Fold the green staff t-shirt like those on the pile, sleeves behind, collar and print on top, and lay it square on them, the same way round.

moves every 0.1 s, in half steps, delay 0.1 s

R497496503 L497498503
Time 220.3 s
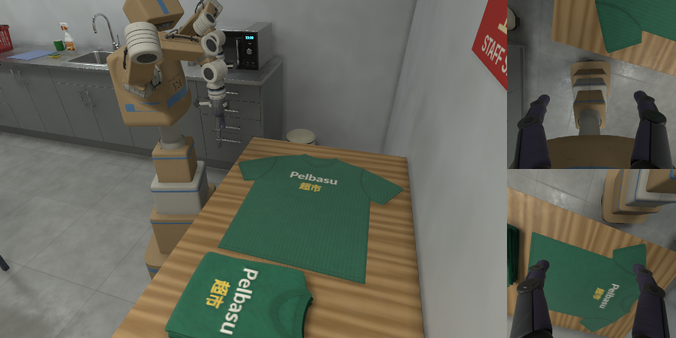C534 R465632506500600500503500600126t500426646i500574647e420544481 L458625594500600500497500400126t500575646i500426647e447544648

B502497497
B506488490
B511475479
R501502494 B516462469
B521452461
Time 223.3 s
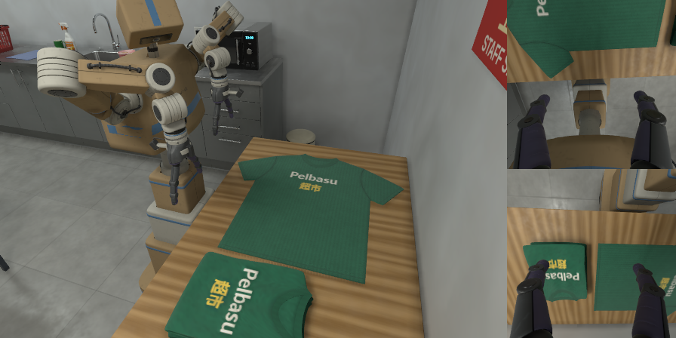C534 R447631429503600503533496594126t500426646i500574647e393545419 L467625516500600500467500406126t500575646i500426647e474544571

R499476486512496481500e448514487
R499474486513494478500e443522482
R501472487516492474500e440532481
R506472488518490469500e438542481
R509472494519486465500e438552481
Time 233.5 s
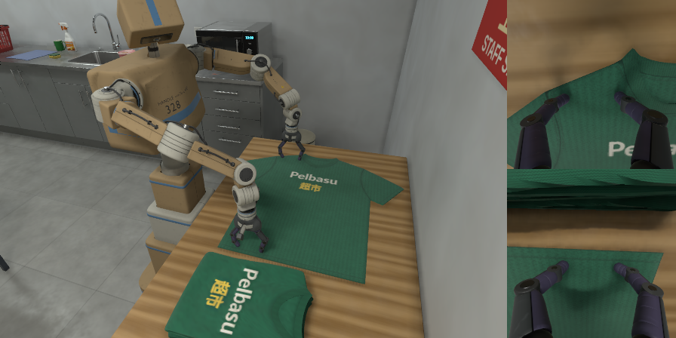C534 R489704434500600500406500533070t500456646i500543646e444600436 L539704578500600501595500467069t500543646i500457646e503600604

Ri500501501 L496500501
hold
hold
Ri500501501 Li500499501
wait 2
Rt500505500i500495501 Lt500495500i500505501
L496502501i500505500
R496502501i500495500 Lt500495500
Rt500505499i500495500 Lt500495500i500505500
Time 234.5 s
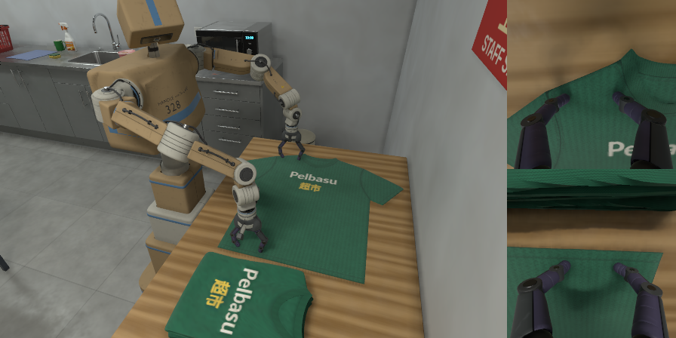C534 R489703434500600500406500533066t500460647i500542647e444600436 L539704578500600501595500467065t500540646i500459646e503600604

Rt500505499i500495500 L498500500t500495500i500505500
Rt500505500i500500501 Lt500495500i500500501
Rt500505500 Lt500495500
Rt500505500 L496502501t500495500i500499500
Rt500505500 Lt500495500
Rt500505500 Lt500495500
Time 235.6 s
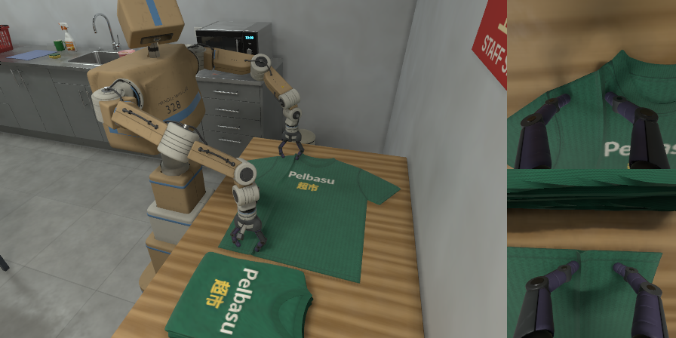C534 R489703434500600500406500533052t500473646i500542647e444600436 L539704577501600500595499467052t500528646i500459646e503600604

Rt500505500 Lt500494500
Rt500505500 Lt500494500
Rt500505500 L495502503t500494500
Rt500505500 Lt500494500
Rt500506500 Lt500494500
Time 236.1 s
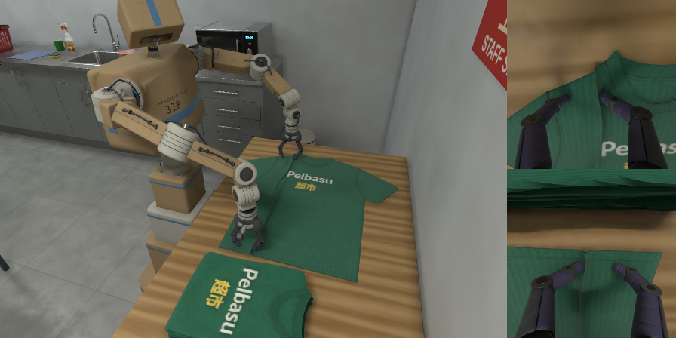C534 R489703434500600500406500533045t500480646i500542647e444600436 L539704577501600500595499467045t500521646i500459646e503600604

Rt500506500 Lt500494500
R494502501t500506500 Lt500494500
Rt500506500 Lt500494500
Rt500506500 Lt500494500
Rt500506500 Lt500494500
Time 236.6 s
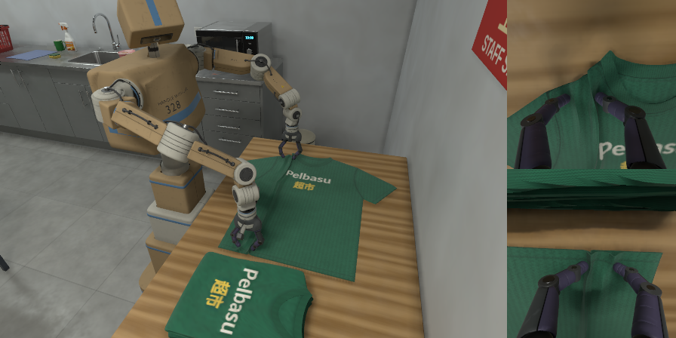C534 R489703434500600500406500533037t500488646i500542647e444600436 L539703577501600500595499467037t500513646i500459646e503600605

Rt500506500 Lt500494500
Rt500506500 Lt500494500
Rt500506500 Lt500495500
Rt500504498i500494499 Lt500495500
Rt500514492i500474495 Lt500495498i500509500
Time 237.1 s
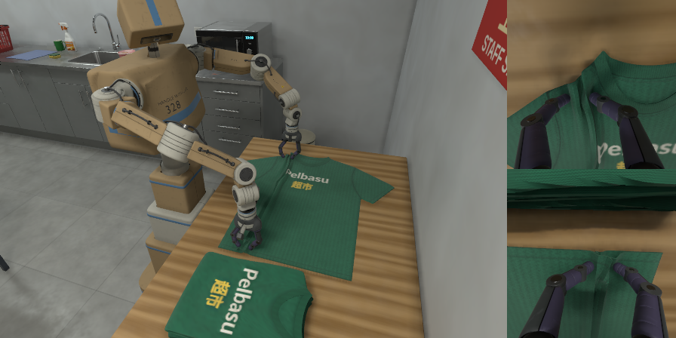C534 R489703433500600500406500533028t500497646i500542647e444600436 L539703577501600500595499467028t500504646i500459646e503600604

Rt500523484i500458487 Lt500485491i500528495
Rt500525483i500456483 L494500501t500477484i500543486
Rt500520487i500465485 L496500501t500475483i500543482
R496498501 Lt500480487i500536484
R496500501i500465484 L497500503
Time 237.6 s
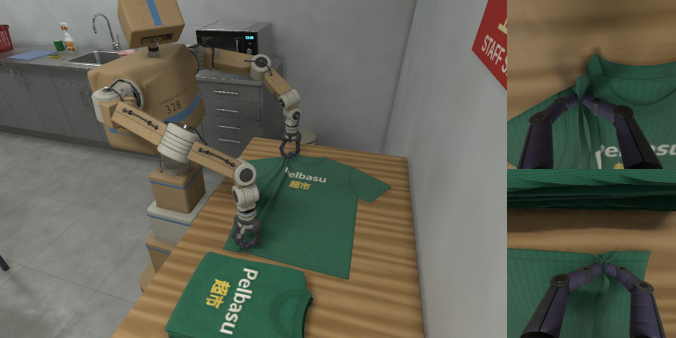C534 R489704434500600500406500533001t500507641i500524644e444600436 L539704577500600500595500467001t500493641i500475644e503601604

R496502501t500520486i500464483 Lt500480486i500537483
hold
R497502503 L497502503i500538482
Ri500463482
hold
Rt500520485 L497504503
hold
L497502503
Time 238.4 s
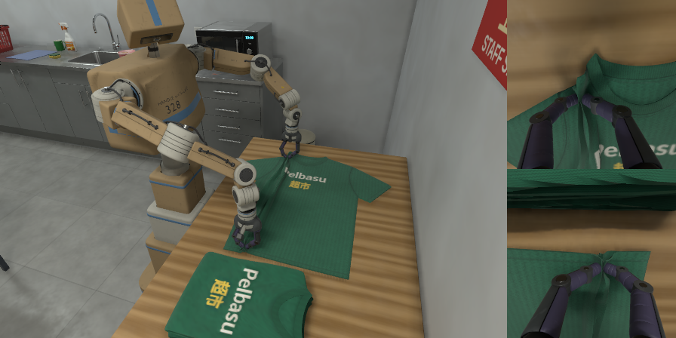C534 R489704434500600500406500533001t500507642i500525644e444600436 L539704577500600500595500467002t500493642i500475645e503601604

hold
hold
hold
hold
R496502501
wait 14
R496500501
hold
R496502501
hold
hold
hold
R496488501 L497488503
R496474501500500498500e491494488 L497474503500500498500
R496462501499500496500e492484481 L497460503497500497500
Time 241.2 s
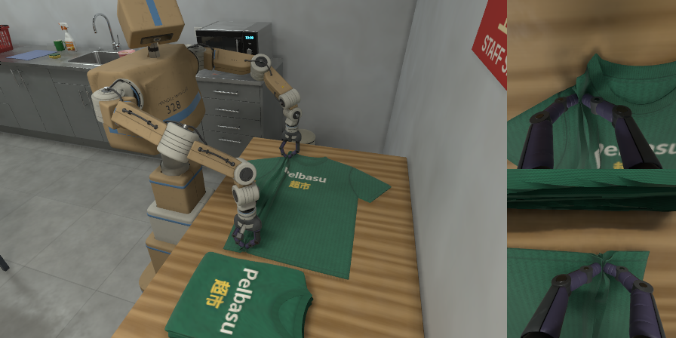C534 R489703433500600500405500533001t500507642i500525644e444600436 L539703578500600501595500467002t500493642i500475645e503600604

R494454499 L495454503497500497500
R494446499499500496500 L495446503
R496444499499500496500 L497442503499500496500
R496440499499500494500 L497440503499500494500
R496434501496500493500 L497436503496500491500
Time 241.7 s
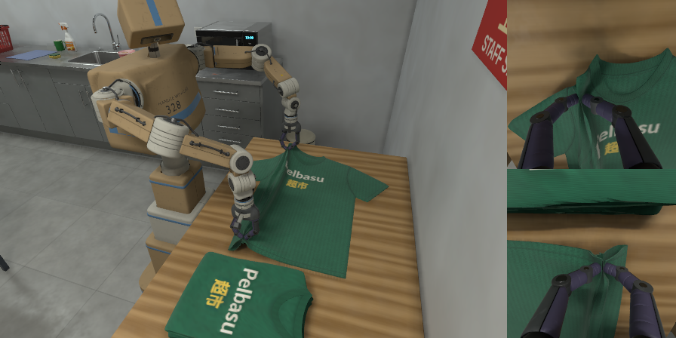C534 R489690433504600499406504533001t500507642i500525645e440592429 L539690578504600499594496467001t500493642i500475645e504591612

R495434503496500491500 L495434503496500491500
R495432503498500490500 L495432503496500491500
R492434502498500490500 L494434501498500490500
R492436502496500491500 L494436501498500490500
R494438501496500491500 L494438501498500490500
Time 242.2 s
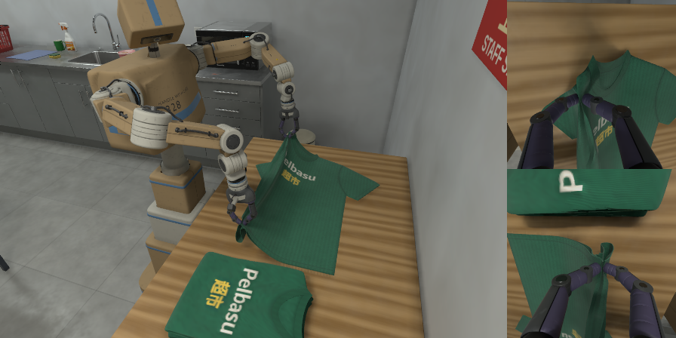C534 R488674433513599496406514532001t500507642i500524644e433582422 L538674578513599495594486468001t500493642i500475645e502581621

R494442501498500490500 L493442504496500491500
R494446501498500490500 L493446504496500491500
R492450502496500493500 L493450504496500493500i500538481
R494456501497500495500e490470500 L495458503499500494500e493474506
R495464503499500496500e492472502 L496464501499500494500
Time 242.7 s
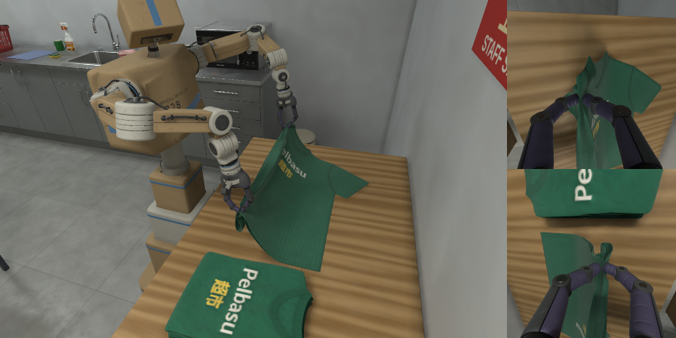C534 R487660434521597493408523532001t500507642i500524644e426574419 L537660578521597492592477468001t500494643i500475645e500573628

R496478501 L496478501
hold
hold
hold
hold
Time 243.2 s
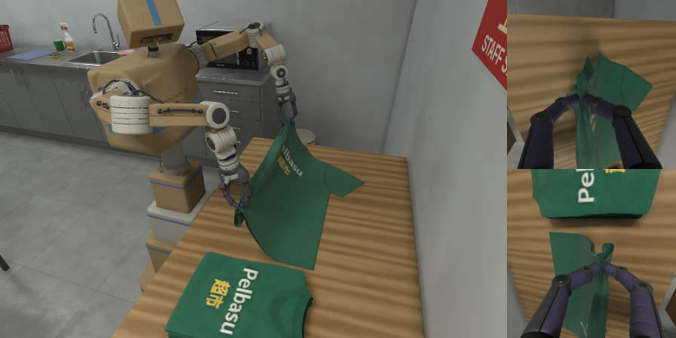C534 R487657434523597492408524532001t500507642i500524644e425571419 L537657578523597492592476469001t500494643i500476645e498570630

L498496500
hold
hold
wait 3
R497496503500500498500
hold
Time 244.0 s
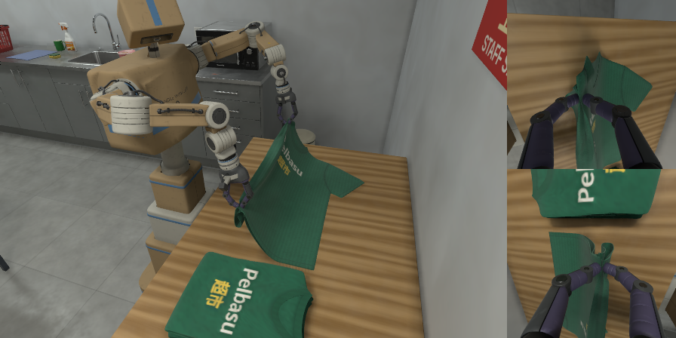C534 R487657434523597492408524532001t500507642i500524644e425571419 L537657578523597492592476468001t500494643i500475645e498570629

hold
hold
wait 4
R496484501500500498500 L496484501500502498500
R496470501499500496500 L494470501499502496500
R494460501497500495500 L492460502499500494500
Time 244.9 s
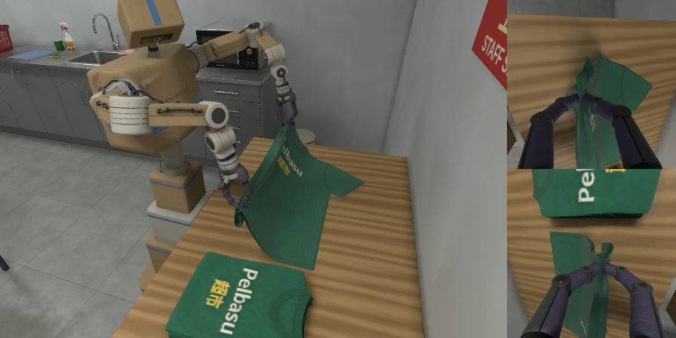C534 R487656434524597492408525532001t500507643i500524644e424570418 L537656578523597492591475468001t500494643i500476645e498570630

R490458502497500495500 L493458504499500494500
R491452504497500495500 L493452504499500494500
R491450504499500494500 L493450504498500492500t500479484
R491444504498500492500 L490444502496500493500
R490442502496500491500e478464503 L488440503496500493500
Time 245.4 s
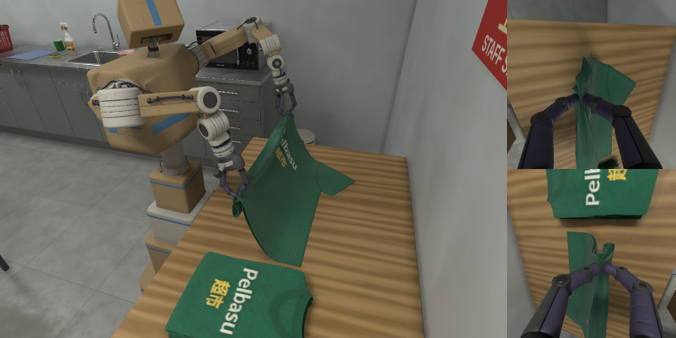C534 R486645434529595490410530531001t500507643i500524644e420565417 L536645579529595490590469468001t500494643i500476645e495565633

R489438505496500491500e477456507 L488438503498500492500e478460509
R487434505498500490500e475460506 L487436505498500490500e475454508
R485432506498500490500e473464506 L487432505498500490500e472456511
R485432506496500491500e472460511 L484432504498500490500e470456511
R485432506496500491500e472462511 L485432506498500490500e470460511
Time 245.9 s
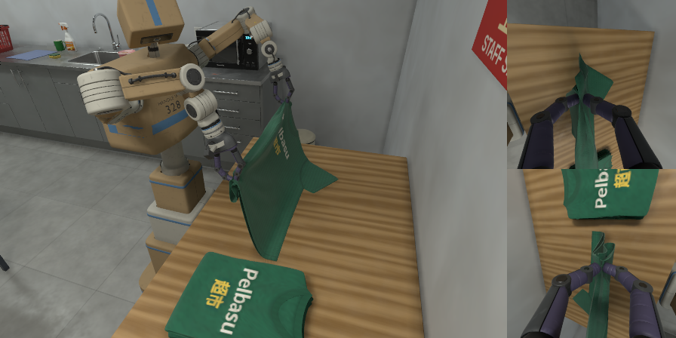C534 R483629435537592488413539530001t500507643i500524644e412556418 L534629579536592487587461469001t500494643i500476645e489555637

R485430506496500491500e471466509 L485430506496500491500e472466513
R485430506496500491500e466462512 L485428506496500491500e466462512
R483432506498500490500e466464514 L485432506498500490500e463464509
R481430506498502490500 L483432506498500490500e467470510
R481432506496500491500 L481432506498500490500e472478511
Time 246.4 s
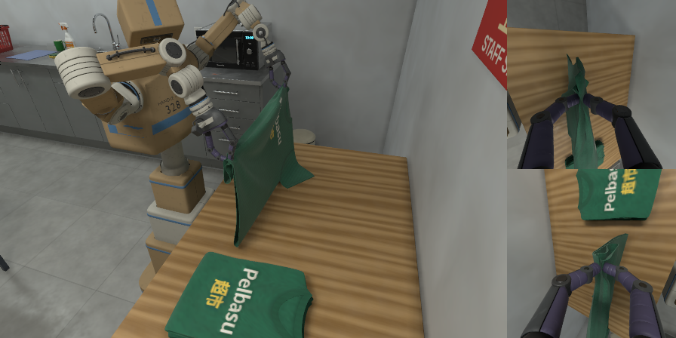C534 R480611436545588484417548529001t500506643i500524644e402546421 L531611580545588484583453471001t500494643i500476645e480545641

R481436506496500493500 L481434506498500490500e472480511
R481438506498500492500 L481438506496500493500e473482508
R481438506498500492500 L481440506496500493500
R481442506496500493500 L481442506498500492500
R481448506496500493500 L481446506498500492500
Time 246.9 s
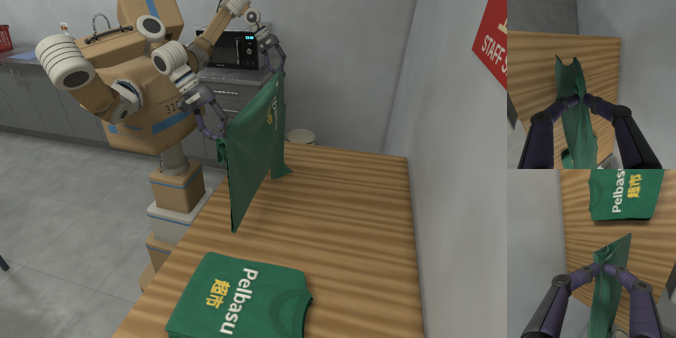C534 R476595438552583482421555528001t500506643i500524644e394540423 L526595582551584482579445472001t500494643i500476645e472540645

R481450506496500493500 L483450506498500492500
R481452506499500494500 L483454506499500494500
R483456506499500494500 L483458506499500494500
R485462506497500495500t500521484 L485462506499500494500
R487468505e483484514 L487466505
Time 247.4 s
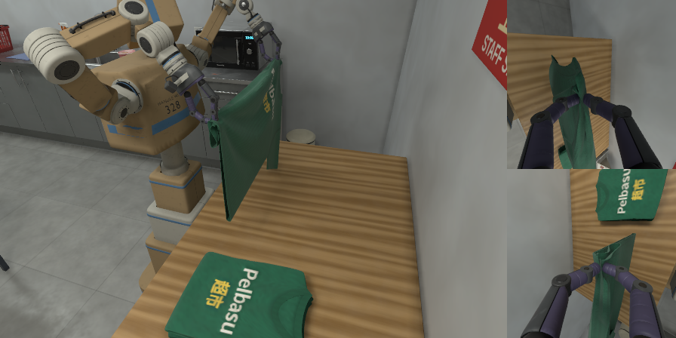C534 R472583439557580481425560526001t500506643i500524644e389538425 L522583583556580480576440473001t500494643i500476645e466537646

R493480504500500498500e486486511 L493478504500500498500
hold
R498498500 L498498500i500537482
hold
hold
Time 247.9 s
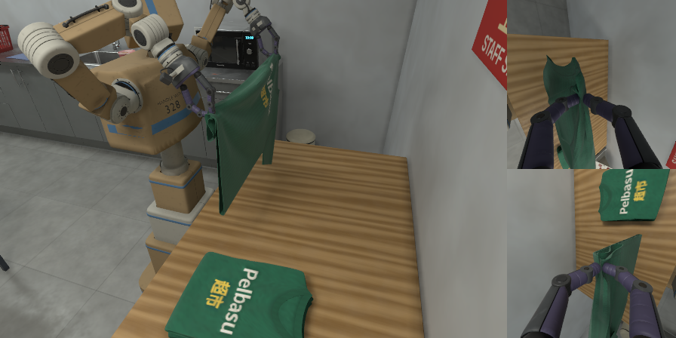C534 R471579440558579480426562526001t500506643i500524644e386535427 L521579584558579480575439473001t500494643i500476645e465535646

hold
hold
hold
hold
hold
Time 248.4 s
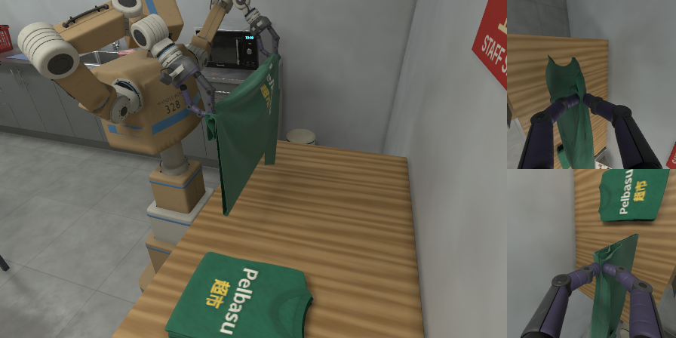C534 R470579440558579480426562526001t500506643i500524644e386535427 L521579584558579480575439473001t500494643i500476645e465535647

hold
hold
hold
hold
hold
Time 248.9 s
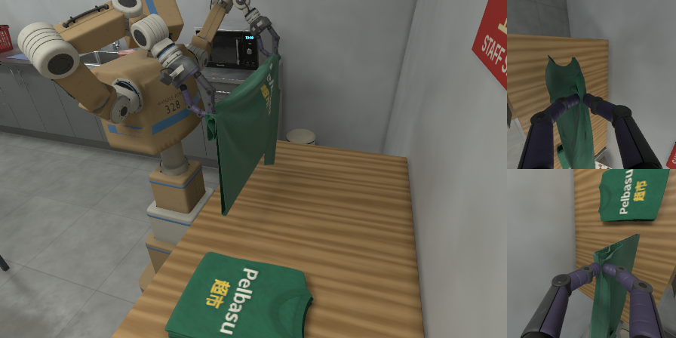C534 R470579440558579480426562526001t500506643i500524644e386535427 L521579584558579480575439473001t500494643i500476645e465535646

hold
hold
hold
hold
hold
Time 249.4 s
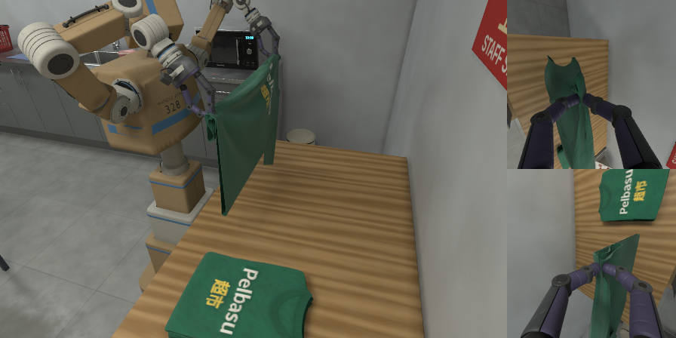C534 R470579440558579480426562526001t500506643i500524644e386535427 L521579584558579480575439473001t500494643i500476645e465535646

hold
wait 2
B499500500
B491500500
B476500500
B461500500
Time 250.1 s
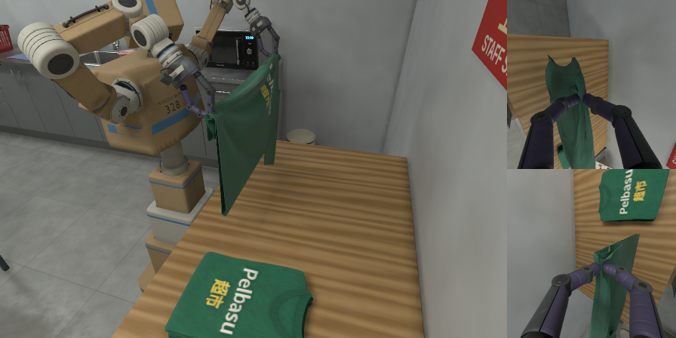C534 R470579440558579480425561526001t500506643i500524644e385535427 L521579584557579480575439473001t500494643i500476645e463535647

B451500500
L489494505500500498500 B445500500
B447500500
B458500500
L511502495 B473500500
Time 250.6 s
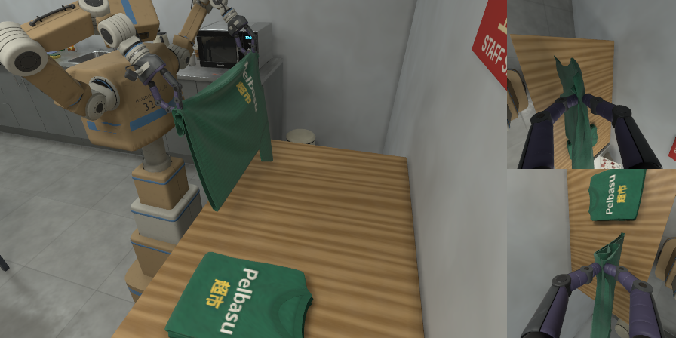C534 R445578449559578480426562526001t500506643i500524644e361535435 L495578593558579480574438474001t500494643i500476645e440535655

hold
hold
hold
hold
hold
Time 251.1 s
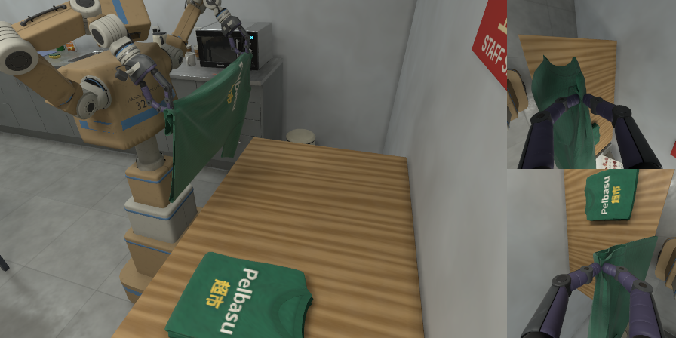C534 R441579450558579480425561526001t500506643i500524644e356535437 L491579594558579480575439473001t500494643i500476645e434535657

hold
hold
hold
hold
hold
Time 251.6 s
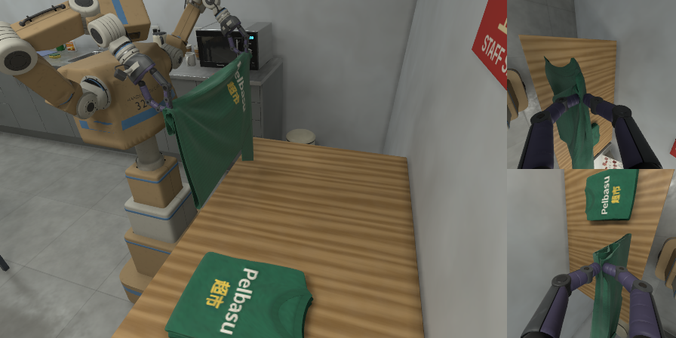C534 R440579450558579480426562526001t500506643i500524644e355535437 L490579594558579480574439473001t500494643i500476645e434535657

hold
hold
hold
hold
hold
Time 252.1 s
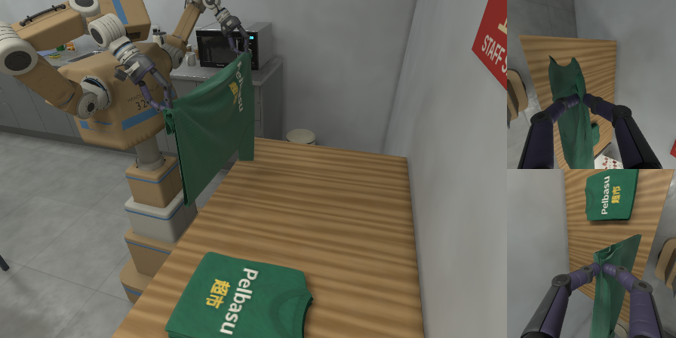C534 R440579450558579480426562526001t500506643i500524644e355535437 L490579594558579480574439473001t500494643i500476645e434535657

hold
hold
hold
hold
hold
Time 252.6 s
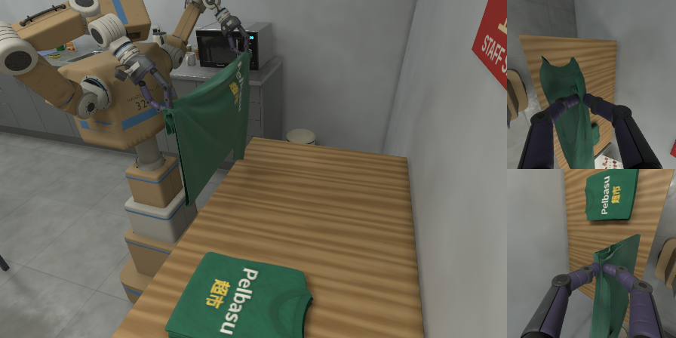C534 R440579450558579480426562526001t500506643i500524644e355535437 L490579594558579480574439473001t500494643i500476645e434535657

hold
hold
hold
hold
hold
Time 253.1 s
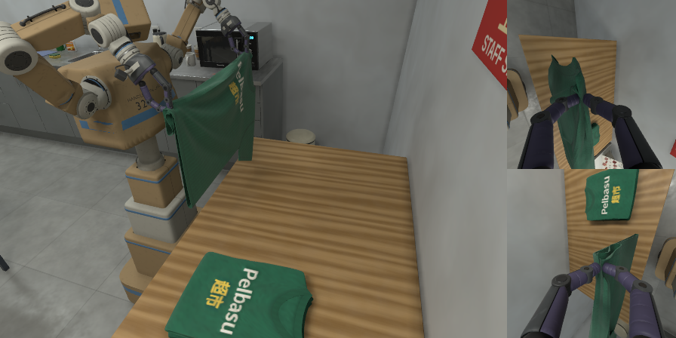C534 R440579450558579480426562526001t500506643i500524644e355535437 L490579594558579480574439473001t500494643i500476645e434535657

hold
hold
hold
hold
hold
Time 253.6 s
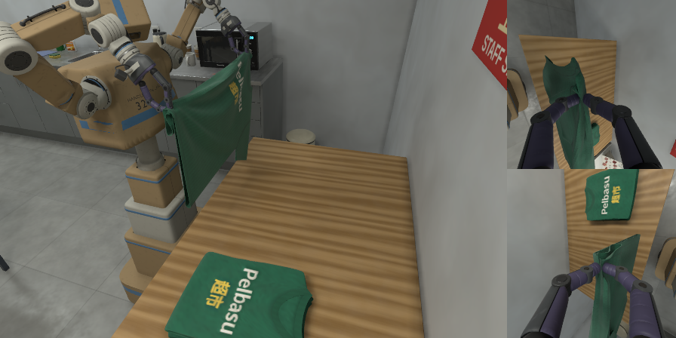C534 R440579450558579480426562526001t500506643i500524644e355535437 L490579594558579480574439473001t500494643i500476645e434535657

hold
hold
hold
hold
hold
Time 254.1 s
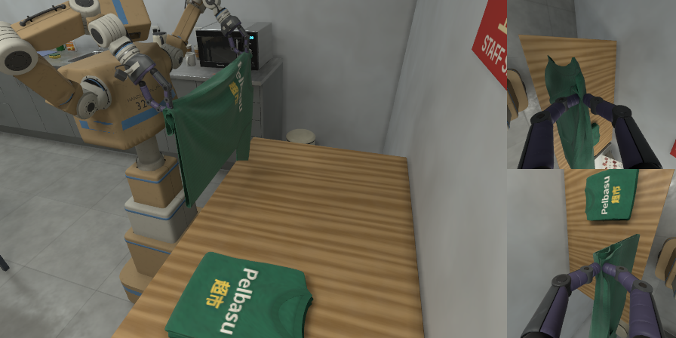C534 R440579450558579480426562526001t500506643i500524644e355535437 L490579594558579480574439473001t500494643i500476645e434535657

hold
R506502499 L506502499
R513506495 L514506497e503498495
R519510494 L519510495500500498500e503498493
R521510493500500498500 L519510494e505498495
